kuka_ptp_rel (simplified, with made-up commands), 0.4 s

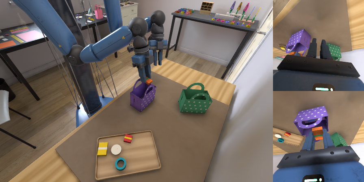R joints -35 18 105 -9 -110 32, 493 29 166, 25 -1 -97, 2 100 0, 29. L joints 5 -1 125 18 -107 -38, 460 186 160, 31 -27 -91, 65 76 0, 16. Torso joints 715. Base. Camera 768 -385 552, -45 56 -69, 77 64 2

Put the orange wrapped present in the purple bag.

R: PTP_REL {A1 3.57, A2 3.74, A3 -16.13, A4 8.00, A5 1.53, A6 -0.01}
R: GRIP(27.9)
L: PTP_REL {A1 0.07, A2 -0.10, A3 0.16, A4 0.04, A5 -0.03, A6 -0.04}
